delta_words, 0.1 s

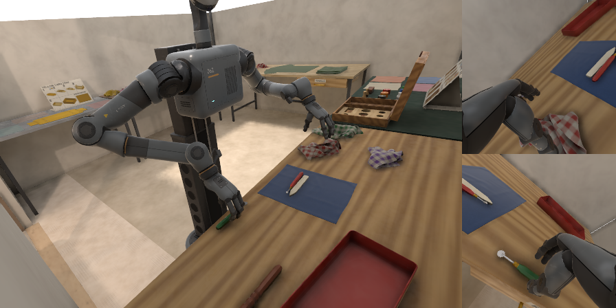R -60 533 603, -2 100 3, 76 3 -65, 44, tips 17 16 123, 26 77 125, 6 77 125, -15 78 121. L 346 455 982, -1 100 -1, -62 0 79, 96, tips 17 13 122, 29 -106 123, 6 -107 125, -18 -107 121. Base. Camera 1379, -5 47 88, 99 11 0

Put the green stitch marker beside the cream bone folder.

R left 7 down 2 near 4 tipaway 0 open 1t500500500i500500500m500500500r500499500 L right 0 B500500500
